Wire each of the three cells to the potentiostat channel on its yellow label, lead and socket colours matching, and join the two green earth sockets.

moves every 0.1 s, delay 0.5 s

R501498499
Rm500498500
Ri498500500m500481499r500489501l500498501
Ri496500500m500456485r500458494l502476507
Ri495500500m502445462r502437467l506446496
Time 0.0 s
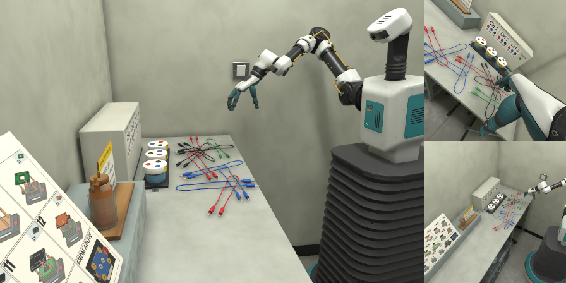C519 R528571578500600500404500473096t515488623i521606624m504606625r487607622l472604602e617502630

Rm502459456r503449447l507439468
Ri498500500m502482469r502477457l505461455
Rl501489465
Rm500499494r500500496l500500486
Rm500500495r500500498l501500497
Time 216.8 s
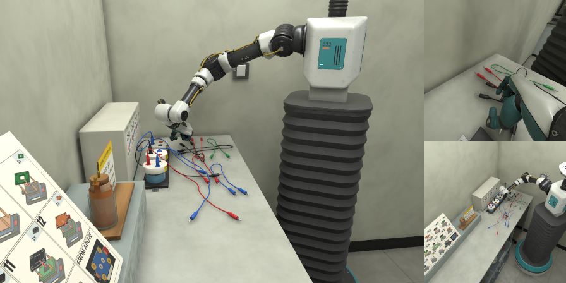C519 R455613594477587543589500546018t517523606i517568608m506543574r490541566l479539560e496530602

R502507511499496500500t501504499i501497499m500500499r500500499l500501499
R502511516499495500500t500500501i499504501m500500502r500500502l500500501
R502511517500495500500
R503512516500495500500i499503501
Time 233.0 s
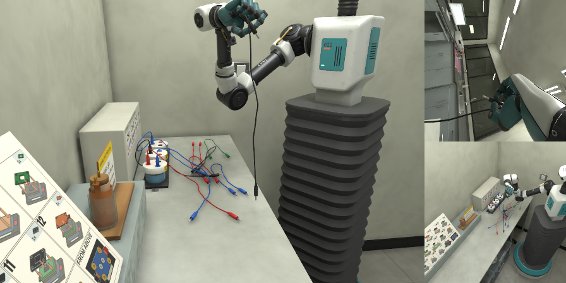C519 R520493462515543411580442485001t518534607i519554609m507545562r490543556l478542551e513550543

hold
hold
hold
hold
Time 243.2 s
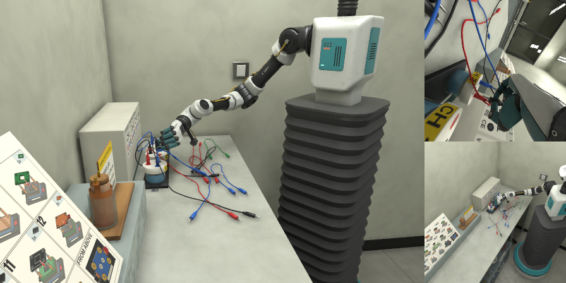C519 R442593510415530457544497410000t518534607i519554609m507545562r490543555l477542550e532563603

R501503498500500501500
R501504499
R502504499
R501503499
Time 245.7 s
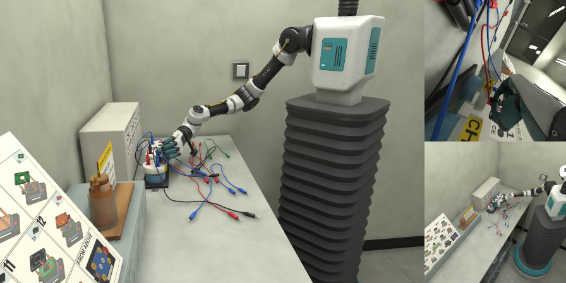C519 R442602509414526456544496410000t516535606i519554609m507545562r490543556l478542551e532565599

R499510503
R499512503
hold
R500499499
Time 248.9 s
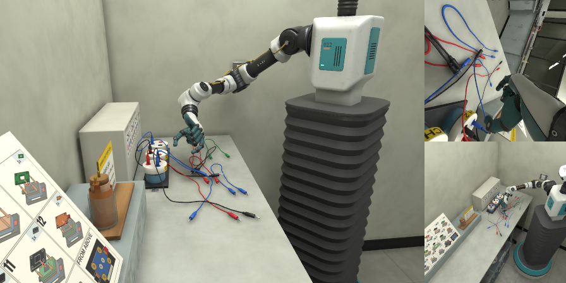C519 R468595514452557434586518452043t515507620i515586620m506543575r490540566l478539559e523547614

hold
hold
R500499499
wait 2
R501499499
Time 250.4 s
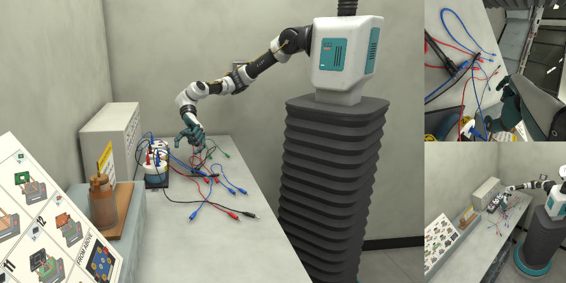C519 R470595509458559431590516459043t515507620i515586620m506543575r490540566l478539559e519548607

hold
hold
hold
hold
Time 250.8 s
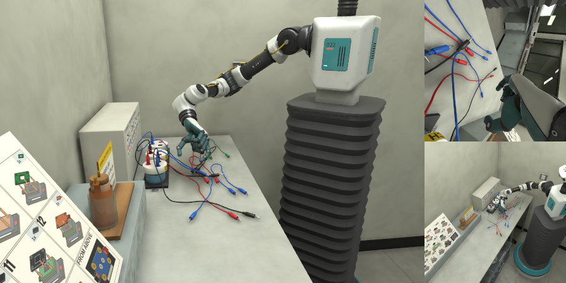C519 R476595490468559426594516471043t515507620i515586620m506543575r490540566l478539559e512548595

hold
R501496506505497499500
R502494515511494497500
R502491528517491497500
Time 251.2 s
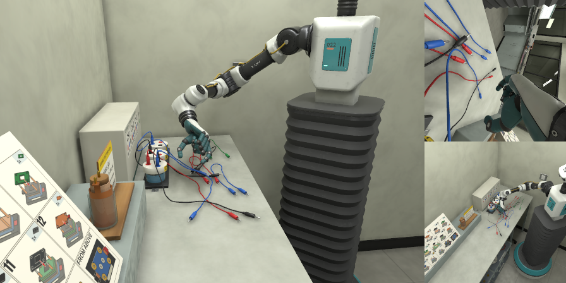C519 R476595490468559426595516472043t515507620i515586620m506543575r490540566l478539559e512548595

R503490539523489497500
R504490548526488497500
R504492551526489497500
R504494554527491497500
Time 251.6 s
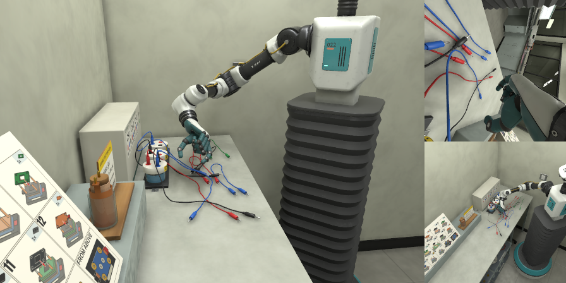C519 R476595491469561427595516473043t515507620i515586620m506543575r490540566l478539559e511547595

R505496553526493496500
R505497554526494496500
R504498554525495496500
R504500553525497496500
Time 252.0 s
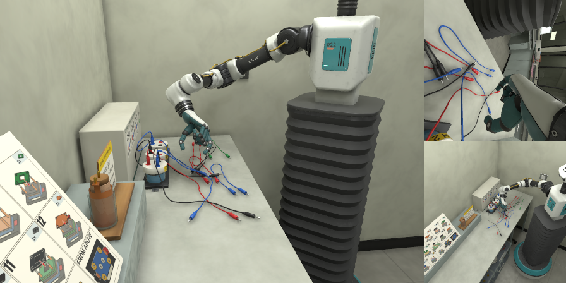C519 R477592506482581445598516492043t515507620i515586620m506543575r490540566l478539559e506538597

R504501554525498495500
R504502554524499495500
R505503554523500496500
R506506554523501496500
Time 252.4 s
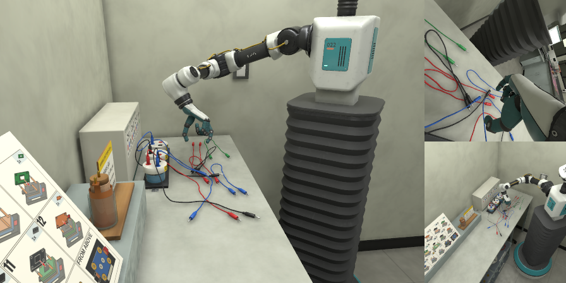C519 R479591530491597476599511509043t515507620i515586620m506543575r490540566l478539559e503527600

R506508554522502497500
R506512553520504498500
R506515552518505499500
R506523549513506502500
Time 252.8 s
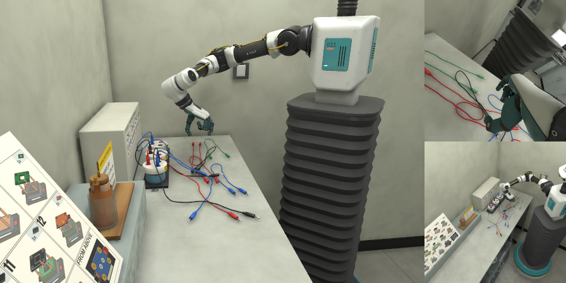C519 R480592554498599510599501514043t515507620i515586620m506543575r490540566l478539559e502522602

R506528544508506505500
R504529530503505506500
R503526515498504506500
R502518504
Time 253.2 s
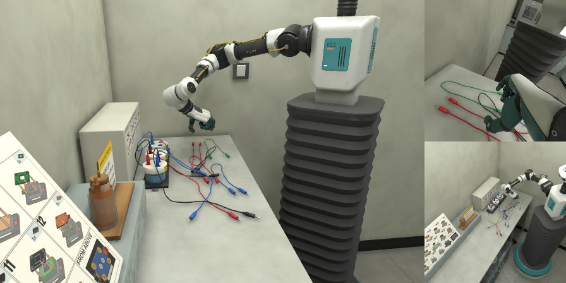C519 R483597580504591542599492509043t515507620i515586620m506543575r490540566l478539559e503519606

R501507500499500502500
hold
hold
R501498499
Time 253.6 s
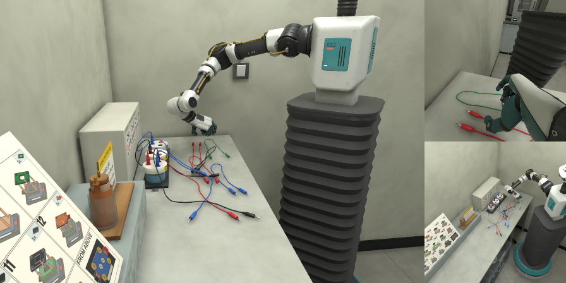C519 R484609596503586550600497500043t515507620i515586620m506543575r490540566l478539559e506522609

hold
hold
hold
hold
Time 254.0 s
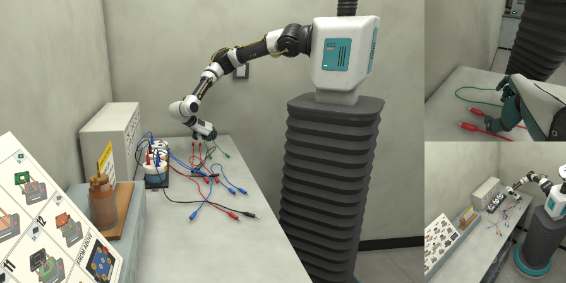C519 R484613597501587549600500499043t515507620i515586620m506543575r490540566l478539559e508524610

hold
R501497500
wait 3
R501502507500501500500
R501508515500502500500
R501510518
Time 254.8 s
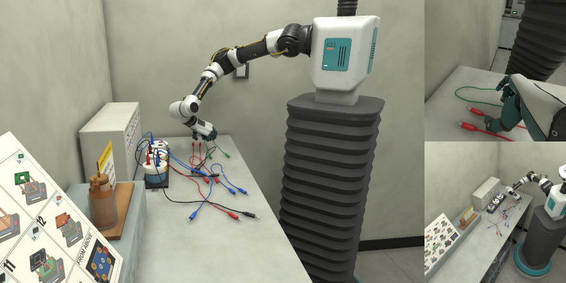C519 R484613597501587549600500499043t515507620i515586620m506543575r490540566l478539559e508524610

R502510516500501500500
R501511512500501501500
R501512508
R501509503
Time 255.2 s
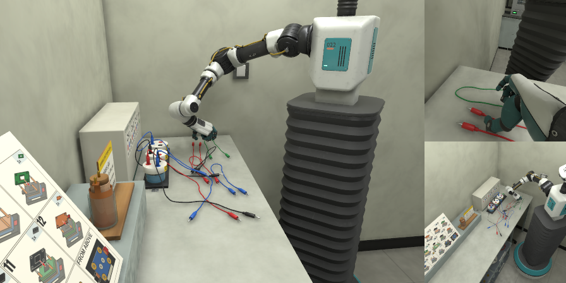C519 R484614599501587548600500498043t515507620i515586620m506543575r490540566l478539559e508525610

R500506501
R495502500
R489499500
R483498499
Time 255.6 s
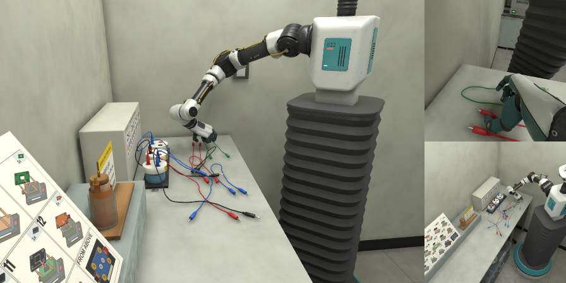C519 R484620605502588548600500496043t515507620i515586620m506543575r490540566l478539559e512531611

R481499499
R482498499
R485498500t499501497i500497496
R491500500t499503499i500497500
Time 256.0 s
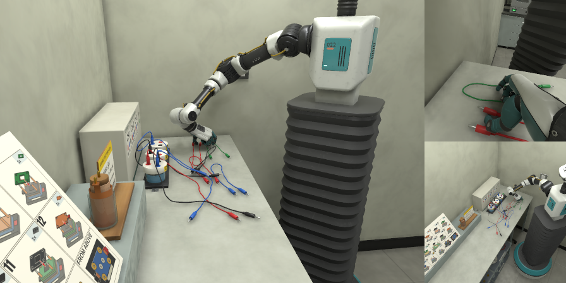C519 R483623606502588548600500496043t516507620i515586620m506543575r490540566l478539559e514537610

R498501500t500511499i501489499m501500497r500501498l501501498
R505502501t501522496i502479496r500500497
R509505502t502525494i503474493m500500497r500500497l501501497
R510506502t502525492i503475491m500500497r500500497
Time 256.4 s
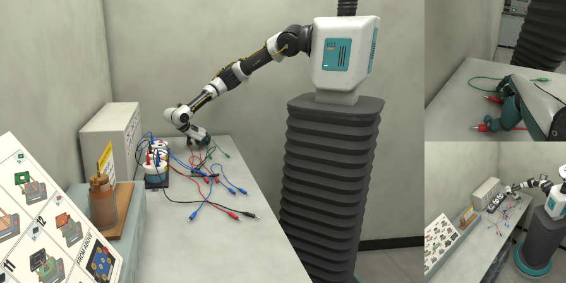C519 R475623606502588548600500496042t516507619i515586620m506543575r490540566l478539559e514544604

R510505501500500500500t501516491i502485490m500500497r500500497l500500498
R510503501t498481493i498517495m500500504r500500502l500500502
R509503501t497477493i497521495m500501503r500501503
Rt497475495i497521497m500500502l500500503
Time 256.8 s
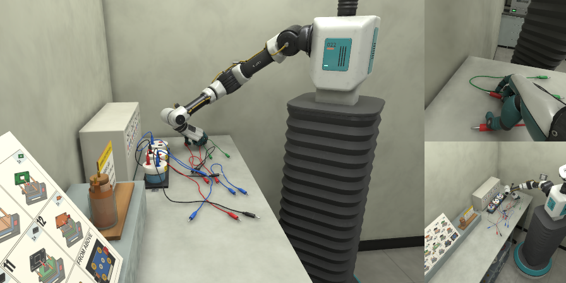C519 R474623607502588548600500496026t516518617i516576618m506543572r490541564l479540558e514546602

Rt498484497i499506500m500500501r500500502
Ri500499501l500499501
Rt499499498i500495501
Rt499505499i500496501m500500501
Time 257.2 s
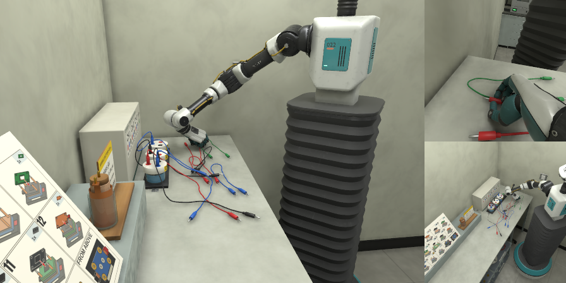C519 R478626608502587548600500496010t518529607i517565608m506543572r490540563l479540557e516545605

Rt499506499i500496501
Rt499505499i500495500
Rt500505500
Rt500504500i501495500
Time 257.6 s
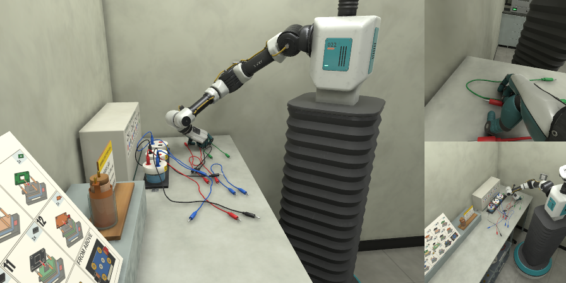C519 R478626608501587549600500496032t517514607i516577607m506543573r491541566l479540559e516545606

Ri501495500
Rt499503500
Rt499504500i500496500
Rt499504500i500496500
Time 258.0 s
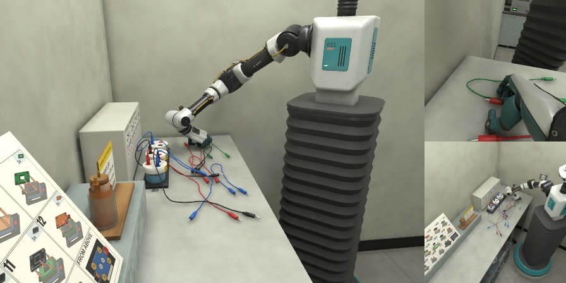C519 R478626608502587548600500496024t517518606i517572607m506543574r491540566l479539559e516545605

Rt499504500i500496500
Rt500504500i501496500
Rt500504500i500496500
Rt500504501i500496501
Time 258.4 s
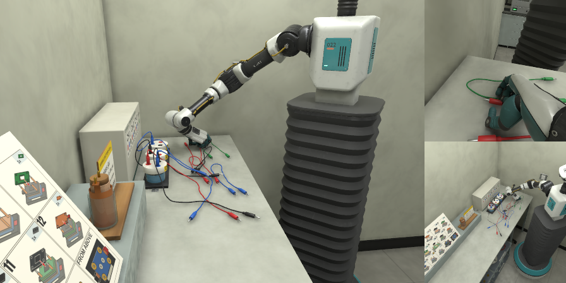C519 R478626608501587548600500496018t518522606i518566607m506543574r491540566l479539559e516545605

Rt499504501i500496501
Rt500504500i501496500
Rt500504500i501495500
Rt500504500i501495500
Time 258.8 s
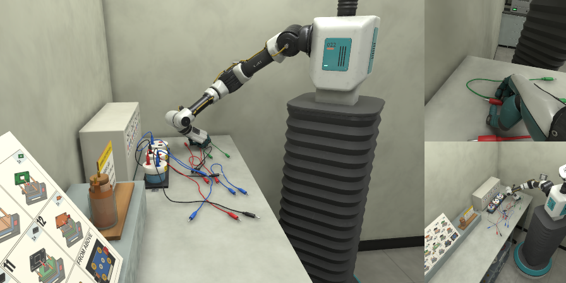C519 R478626608502587548600500496011t518527606i518562607m506543574r491540566l479539559e516545605

Rt499499500i500497500
Rt500510495i501491494m500500499r500500499l500500499
Rt501519489i503483487m500500497r500500497l501500498
Rt503526484i506478482l501500497
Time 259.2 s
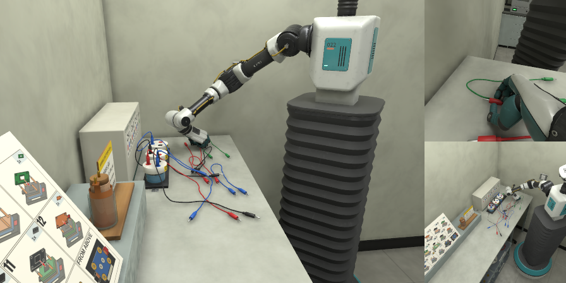C519 R478626608502587548600500496004t518531607i519557608m506543574r491540566l479539559e516545605

Rm500500497r499500497
Rm500500497r499500497l501500497
Ri505477483m500500497r500500497
Rt502524485m500500497r500500497l500500498
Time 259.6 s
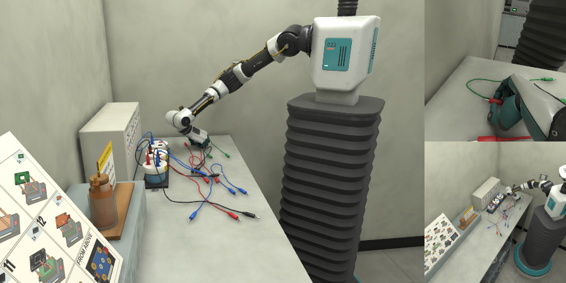C519 R478626608502587548600500496002t518532606i519555608m506543574r491540566l479539559e516545605

Rt502524484m500500497r500501497l500500498
hold
R501494500i505476481m500500497r500501498l500501498
R501488500
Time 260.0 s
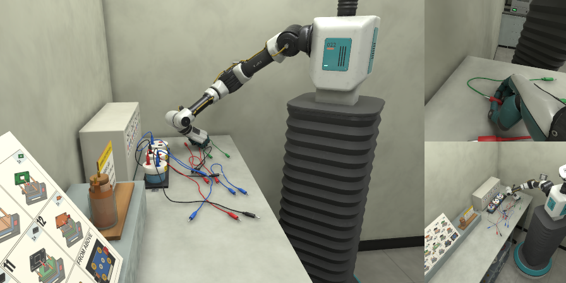C519 R478626608502587548600500496000t519535606i519555608m507544570r490540561l479539555e516545605

R501478500t502523484i505477482m500500497r500501498
R501470498501501500500t501520488i504480486l500501499
R502463491506506501500t500515492i503484490m500501498r500501498l500501498
R502460483511513502500t501516491i504483489l500501499
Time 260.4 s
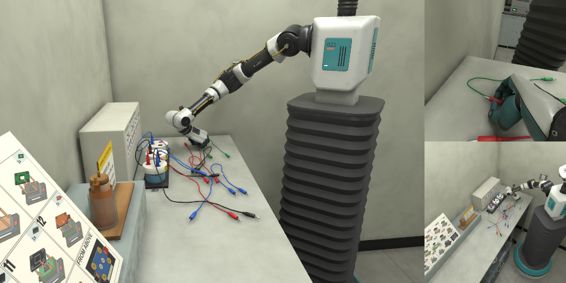C519 R478626608502588548600500496000t519535606i519555609m507544566r490541558l479539553e516544606

R502459475514518503500t501519488i504481486m500502499r499501499l500501499
R502460469516522504500t502521486i505479484m500501500r499501500l500501500
R502463462515524505500t502524484i505478482
R502466456513525507500t503526482i506476480
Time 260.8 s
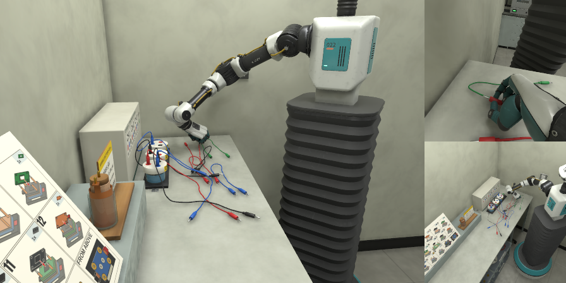C519 R478617608502587550600500495000t519535606i519555609m507544563r490542556l478541551e510530610

R502470451508523507500
R503473449502519505500
R503473447495512503500
R504471448491505502500
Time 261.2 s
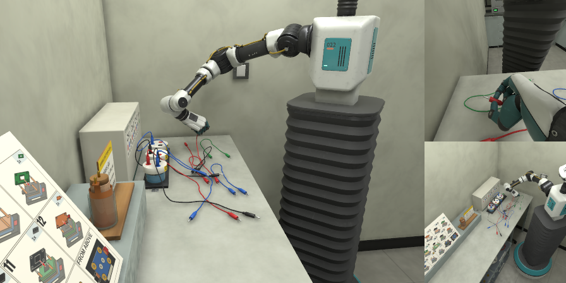C519 R479601597513575564595509470000t518535607i519554609m507545562r490543555l478542550e505523606

R504469449486498502500
R505468451482493502500
R505466453479488502500
R505466457478484503500
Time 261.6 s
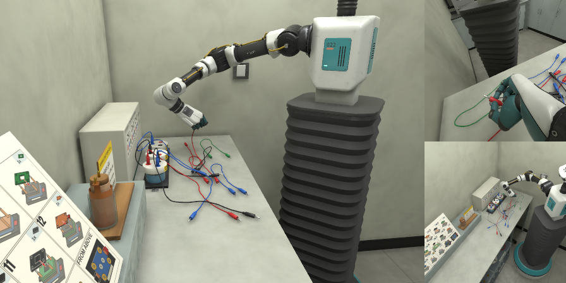C519 R480590580526571565582520447000t518535607i519554609m507545562r490543556l478542550e503522603

R505466461478481504500
R505468465479481505500
R505467467478480506500
R504466469479481507500
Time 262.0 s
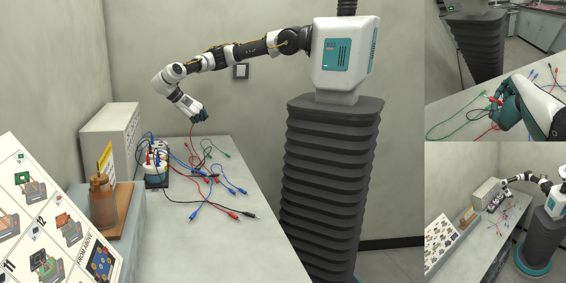C519 R481579558523583551582512444000t518535607i519554609m507545562r490543556l478542550e500520600

R504462470478481508500
R505460470478482509500
R504455470477484509500
R504452470477486508500
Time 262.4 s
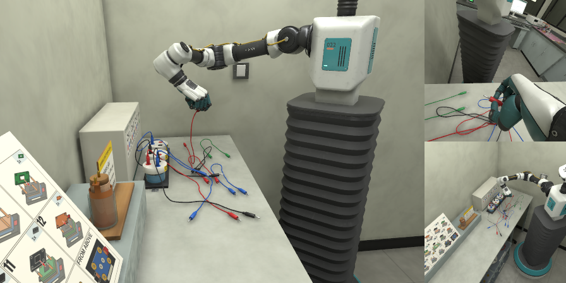C519 R482564538506597524595502468000t518535607i519554609m507545562r490543556l478542550e498519596

R503449472478489508500
R503448474479491507500
R503447476479494505500
R502448478479497503500
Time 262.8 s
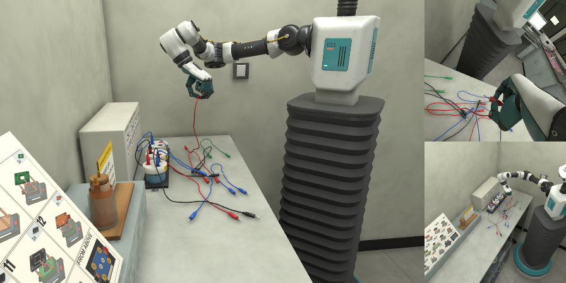C519 R483548525491599492599508493000t518535607i519554609m507545562r490543556l478542550e496516594

R502451480480499501500
R502456481482499500500
R502460483484499499500
R502466485487500498500
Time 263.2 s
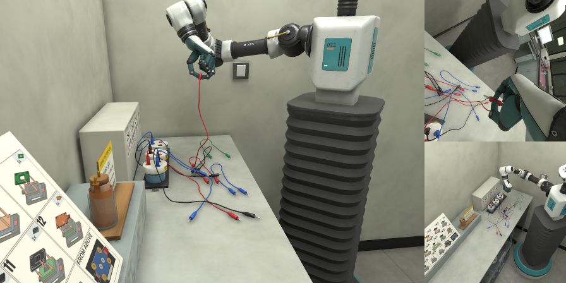C519 R483527512484590460598519505000t518535607i519554609m507545562r490543556l478542550e494514589

R502468486487500498500
R502472488489500497500
R501478491491500498500
R501485494494500498500
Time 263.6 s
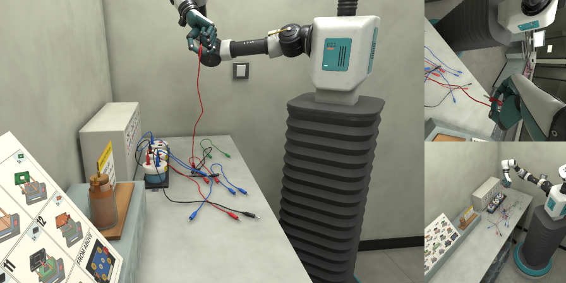C519 R484509505484577438598522502000t518535607i519554609m507545562r490543556l478542550e493513586

R502492497
R502496498499500500500
hold
hold
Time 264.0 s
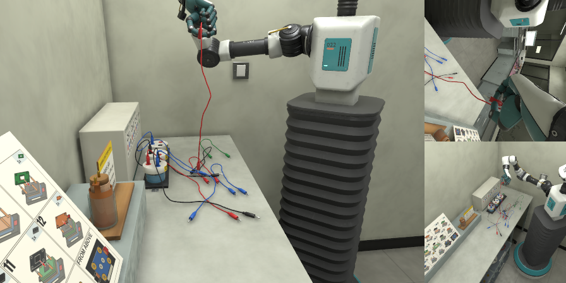C519 R484496499486565426598519498000t518535607i519554609m507545562r490543556l478542550e491513581

hold
hold
hold
R502499500
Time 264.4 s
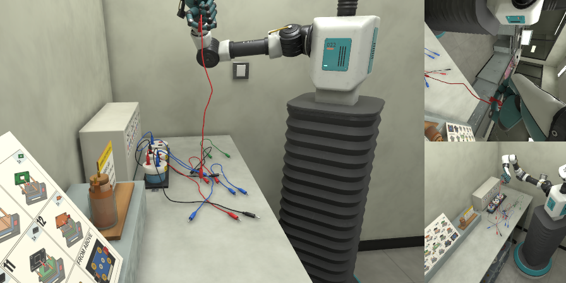C519 R484492497487561422598517497000t518535607i519554609m507545562r490543556l478542550e491513579

hold
hold
hold
R501499499
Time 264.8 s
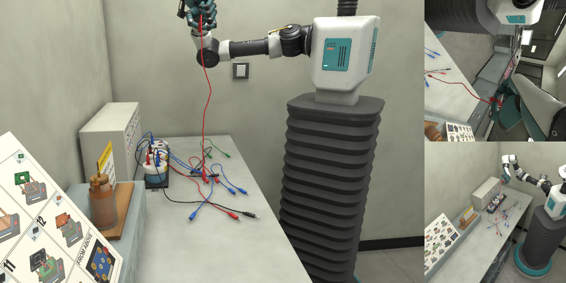C519 R484492497487561422598517497000t518535607i519554609m507545562r490543556l478542550e491513579

hold
hold
hold
hold
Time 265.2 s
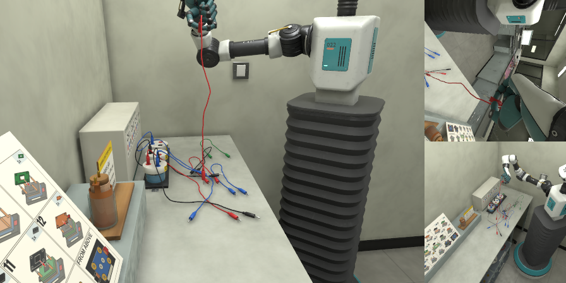C519 R484492497487561422598517497000t518535607i519554609m507545562r490543556l478542550e491513580

hold
hold
hold
hold
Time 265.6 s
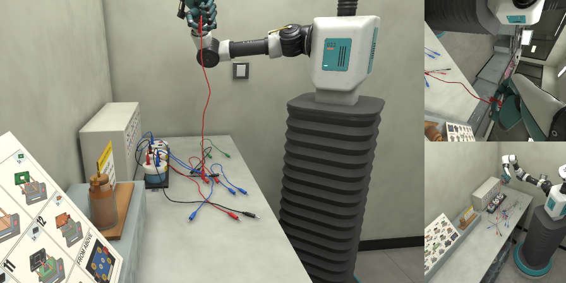C519 R484493497487561422598517497000t518535607i519554609m507545562r490543556l478542550e491513580

hold
hold
hold
hold
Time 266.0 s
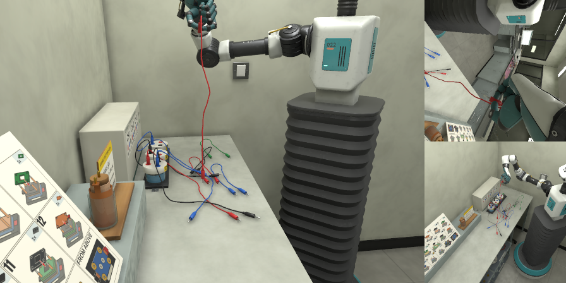C519 R484493497487561422598517497000t518535607i519554609m507545562r490543556l478542550e491513580

hold
hold
hold
hold
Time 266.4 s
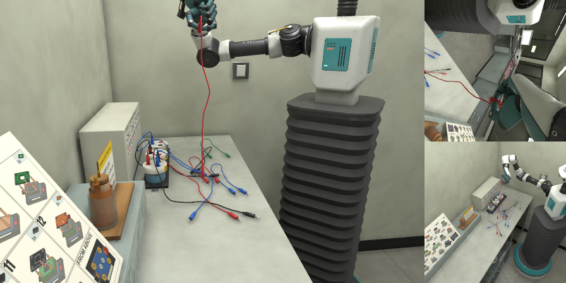C519 R484493497487561422598517497000t518535607i519554609m507545562r490543556l478542550e491513580

hold
hold
hold
hold
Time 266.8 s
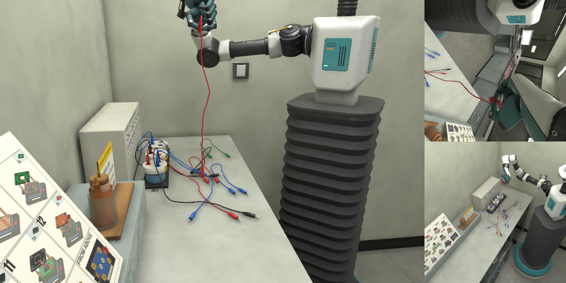C519 R484493497487561422598517497000t518535607i519554609m507545562r490543556l478542550e491513580

hold
hold
hold
hold
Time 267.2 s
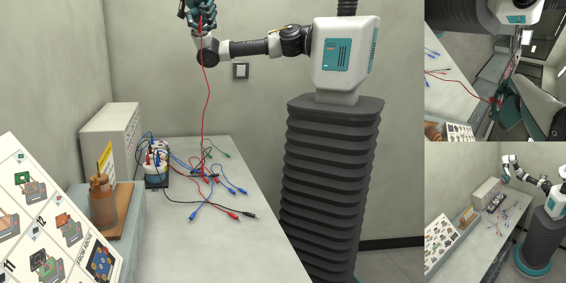C519 R484493497487561422598517497000t518535607i519554609m507545562r490543556l478542550e491513580

hold
hold
hold
hold
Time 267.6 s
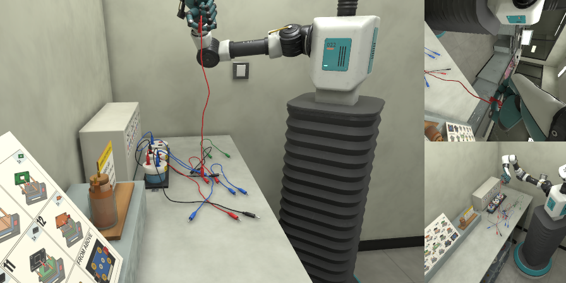C519 R484493497487561422598517497000t518535607i519554609m507545562r490543556l478542550e491513580

hold
hold
hold
hold
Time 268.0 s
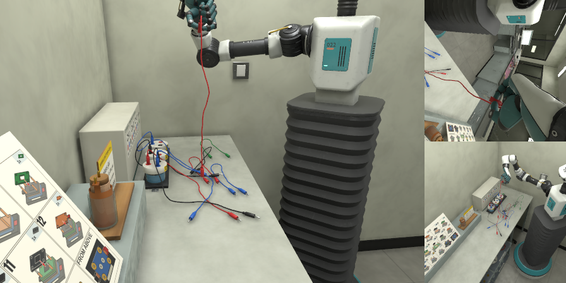C519 R484493497487561422598517497000t518535607i519554609m507545562r490543556l478542550e491513580

hold
hold
hold
hold
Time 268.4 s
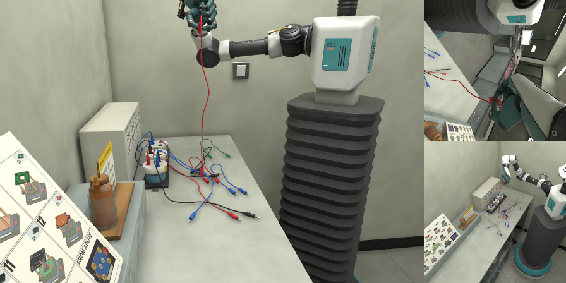C519 R484493497487561422598517497000t518535607i519554609m507545562r490543556l478542550e491513580

hold
hold
hold
hold
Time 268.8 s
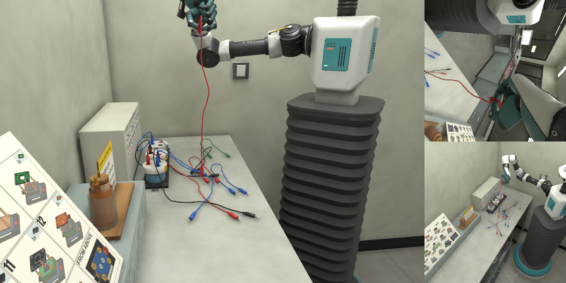C519 R484493497487561422598517497000t518535607i519554609m507545562r490543556l478542550e491513580

hold
hold
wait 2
Rt505525482i506476481
hold
